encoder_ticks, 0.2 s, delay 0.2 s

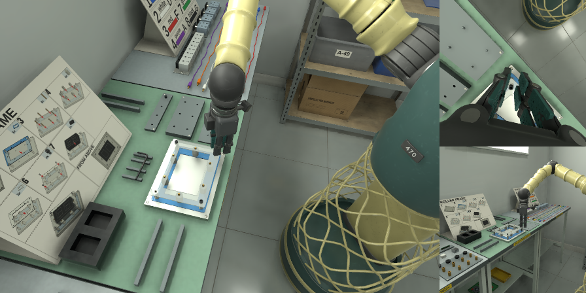R joints 127 50 45 122 103 67 63, 622 -241 928, 0 0 -100, 6 100 0, 18. Torso joints 606. Base. Camera 843 234 1568, -26 -57 -77, -94 34 6
3491,2621,2565,3432,3219,2807,2764,18,606,0,0,2048

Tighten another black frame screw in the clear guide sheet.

3469,2641,2592,3425,3209,2828,2234,18,606,0,0,2048
